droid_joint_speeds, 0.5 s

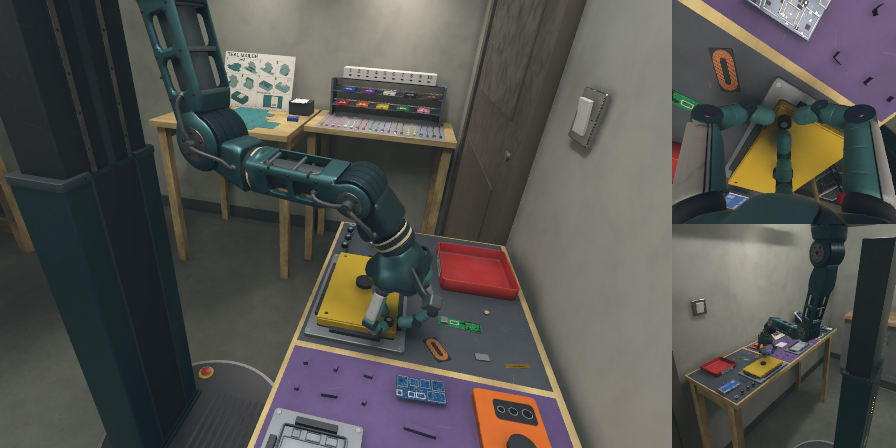R joints 15 7 85 14 -54 159, 479 -87 872, 0 0 -100, -100 -3 0, 25, tips 0 -21 137, 18 10 137, -18 11 137. Torso joints 829. Base. Camera 463 -559 1305, -16 86 -48, 98 21 6

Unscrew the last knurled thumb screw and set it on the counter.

[0.00, 0.00, 0.00, -0.02, 0.00, 0.04, 0.86, 0.000, 0.008, 0.000, -0.005, -0.005, 0.000, 0.007, -0.005, 0.000, 0.000, 0.000, 0.000, 0.000]
